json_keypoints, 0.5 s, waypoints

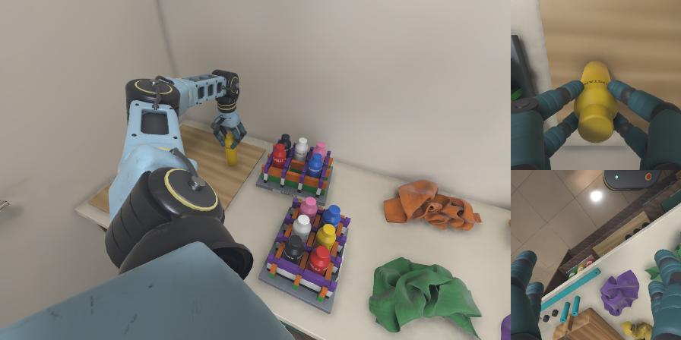R 379 -284 1231, 0 0 -100, 0 100 0, 112, tips 19 -66 131, 19 66 131, -19 66 131, -19 -66 131. L 324 707 999, 0 0 -100, -60 80 0, 21, tips 19 18 130, 19 -19 130, -19 -21 130, -19 21 131. Base. Head 62 45. Camera 91 74 1522, 33 62 -71, 88 -47 0
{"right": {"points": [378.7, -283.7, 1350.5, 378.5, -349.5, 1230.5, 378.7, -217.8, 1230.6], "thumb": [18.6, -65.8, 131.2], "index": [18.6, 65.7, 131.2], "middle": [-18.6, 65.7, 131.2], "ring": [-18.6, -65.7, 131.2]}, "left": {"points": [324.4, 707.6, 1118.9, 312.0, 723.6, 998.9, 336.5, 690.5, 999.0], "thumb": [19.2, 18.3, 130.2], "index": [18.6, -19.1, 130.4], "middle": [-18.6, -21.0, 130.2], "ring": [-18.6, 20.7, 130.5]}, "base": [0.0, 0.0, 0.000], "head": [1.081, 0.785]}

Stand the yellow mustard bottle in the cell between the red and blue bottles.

{"right": {"points": [378.4, -284.3, 1350.5, 378.3, -350.0, 1230.4, 378.4, -218.3, 1230.6]}, "left": {"points": [331.6, 697.9, 1178.2, 324.2, 708.5, 1058.2, 339.6, 687.3, 1058.2], "thumb": [18.8, 5.2, 125.4], "index": [18.6, 1.4, 121.4], "middle": [-18.6, -0.5, 121.8], "ring": [-18.6, -0.5, 122.0]}, "base": [-0.1, 0.1, 0.000]}
